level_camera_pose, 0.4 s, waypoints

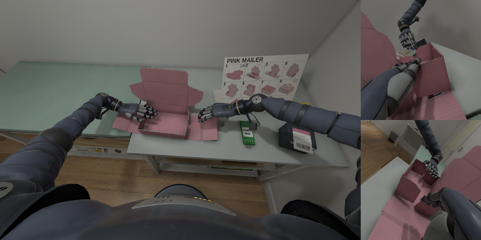R 150 575 346, -27 96 4, -95 -28 13, 96, tips 15 -12 123, 21 102 125, 4 106 126, -13 107 122, -27 101 104. L -212 642 388, 44 87 -23, -89 46 3, 29, tips 54 -103 74, 27 -141 101, 4 -153 102, -18 -145 97, -39 -123 84. Base. Head 4 58. Camera 1458, 0 85 53, 100 0 0
R538644337473596504405472513096t500500500i500500500m500500500r500500500l500500500 L447660347544587477411546503029t500500500i500500500m500500500r500500500l500500500 B500500500 E500500

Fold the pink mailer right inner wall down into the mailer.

R538644337473596503405473513096t501500500i500503499l499503498 L446664346542587475410544502031t496501505i500497497m500501501l497504505 E499499
